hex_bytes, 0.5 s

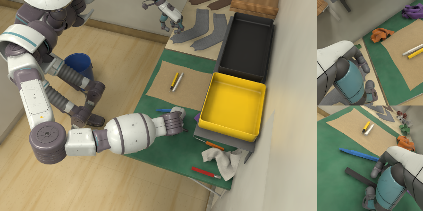R 67 1117 639, 1 100 1, 41 -1 91, 14, tips 24 34 133, 26 83 136, 9 54 93. L 60 961 1137, 0 100 -1, -94 1 33, 11, tips 24 -36 133, 26 -80 135, 9 -54 93. Base. Camera 1918, -1 83 56, 100 1 0

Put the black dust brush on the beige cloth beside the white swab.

800800800800800800F4F7FF84380081478D7FD800800800800800800800800800E93800800800800800800800800800800800800
